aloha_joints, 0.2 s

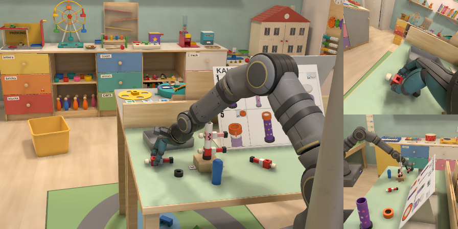R joints -3 44 9 89 -13 5 40, 626 133 17, 9 38 -92, 97 -23 0, 19, tips 13 22 105, 18 53 106, 3 54 105. Torso joints 441. Base. Camera -361 519 547, 86 -38 -34, -40 -92 3
[-0.047, 0.772, 0.154, 1.560, -0.223, 0.079, 0.703, 0.24, 0.013, 0.022, 0.105, 0.018, 0.053, 0.106, 0.003, 0.054, 0.105, 0.441, 0.000, 0.000, 0.000]

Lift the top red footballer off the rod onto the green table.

[-0.044, 0.769, 0.157, 1.556, -0.223, 0.087, 0.701, 0.28, 0.013, 0.020, 0.105, 0.018, 0.055, 0.106, 0.003, 0.056, 0.105, 0.441, 0.000, 0.000, 0.000]
